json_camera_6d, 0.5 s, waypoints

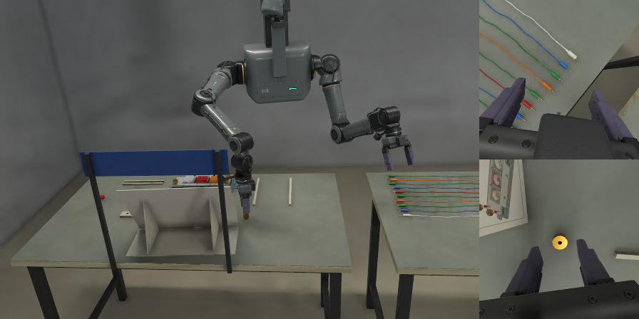R 24 199 1770, 7 91 40, -14 -39 91, 50. L 662 22 1740, 22 97 1, -93 21 -31, 94. Base. Camera 958, -7 -91 -40
{"right": {"position": [0.024, 0.199, 1.770], "rotation": [-0.988, 0.121, -0.099, -0.139, -0.390, 0.910], "gripper": 0.050}, "left": {"position": [0.662, 0.022, 1.740], "rotation": [0.306, -0.065, -0.950, -0.925, 0.215, -0.312], "gripper": 0.094}, "base": [0.000, 0.000, 0.000]}

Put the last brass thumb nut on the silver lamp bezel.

{"right": {"position": [0.026, 0.227, 1.783], "rotation": [-0.988, 0.121, -0.098, -0.138, -0.390, 0.910], "gripper": 0.037}, "left": {"position": [0.662, 0.022, 1.740], "rotation": [0.306, -0.065, -0.950, -0.925, 0.215, -0.312], "gripper": 0.094}, "base": [0.000, 0.000, 0.000]}
